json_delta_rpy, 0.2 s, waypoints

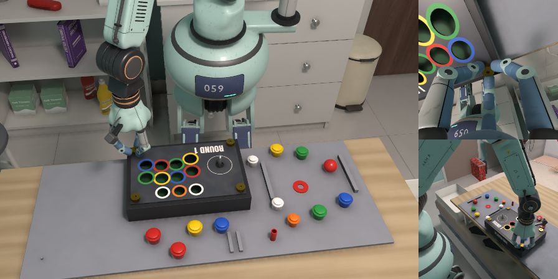R 342 -227 857, 0 0 -100, -76 -65 0, 14, tips 0 -15 146, 14 5 146, -12 9 147. Base. Camera 1059 -87 1583, -71 4 -70, 5 100 1

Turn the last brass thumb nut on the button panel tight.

{"arm": {"position": {"x": -1.0, "y": 0.0, "z": 0.0}, "rotation": {"roll": 0.0, "pitch": 0.0, "yaw": -5.5}, "grip": 0.00, "thumb": {"thumb_x": 0.0, "thumb_y": 10.5, "thumb_z": -5.0}, "index": {"index_x": -20.0, "index_y": 2.0, "index_z": -9.0}, "middle": {"middle_x": 10.0, "middle_y": -17.0, "middle_z": -9.0}}}
